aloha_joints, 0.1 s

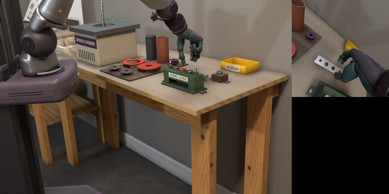R joints 22 39 46 102 -35 17 0, 569 176 74, 0 0 -100, 79 62 0, 37, tips 15 21 124, 24 73 125, 6 73 125, -10 40 66, -22 39 59. Torso joints 559. Base. Camera 411 -1158 421, -1 94 -34, 100 -1 -6
[0.390, 0.682, 0.808, 1.776, -0.603, 0.296, 0.007, 0.38, 0.015, 0.021, 0.124, 0.024, 0.073, 0.125, 0.006, 0.073, 0.125, -0.010, 0.040, 0.066, -0.022, 0.039, 0.059, 0.559, 0.000, 0.000, 0.000]

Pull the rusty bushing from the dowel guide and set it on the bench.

[0.635, 0.630, 1.004, 1.824, -0.547, 0.389, -0.099, 0.32, 0.015, 0.024, 0.124, 0.024, 0.071, 0.125, 0.006, 0.070, 0.125, -0.010, 0.040, 0.066, -0.021, 0.039, 0.059, 0.559, 0.000, 0.000, 0.000]
